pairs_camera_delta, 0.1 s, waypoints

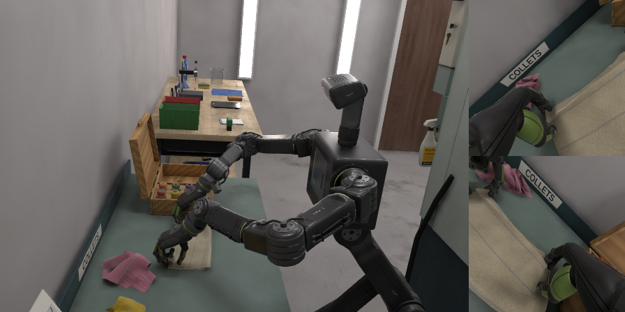R -170 241 1546, -5 93 36, -97 3 -23, 32, tips 15 24 124, 23 70 125, 6 71 125, -10 41 66, -21 39 59. L -193 323 1309, -6 92 38, 99 9 -5, 29, tips 15 -25 124, 23 -68 126, 6 -69 125, -10 -41 64, -22 -40 58. Base. Camera 792, 7 -94 -35

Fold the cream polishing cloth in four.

R: position x=-2 y=+0 z=-1 grip=-26 thumb thumb_x=+2 thumb_y=+19 thumb_z=-4 index index_x=-1 index_y=-6 index_z=-1 middle middle_x=+0 middle_y=-9 middle_z=-2 ring ring_x=+0 ring_y=+0 ring_z=-3 little little_x=+0 little_y=+0 little_z=-2 | L: position x=+0 y=-1 z=+0 rotation rx=+0.1 ry=+0.1 rz=+0.2 grip=-2 thumb thumb_x=+0 thumb_y=-2 thumb_z=+0 index index_x=+0 index_y=+0 index_z=+0 middle middle_x=+0 middle_y=+0 middle_z=+0 ring ring_x=+0 ring_y=+0 ring_z=+1 little little_x=+0 little_y=+0 little_z=+1 | base forward=+0 left=+0 turn_left=+0.0
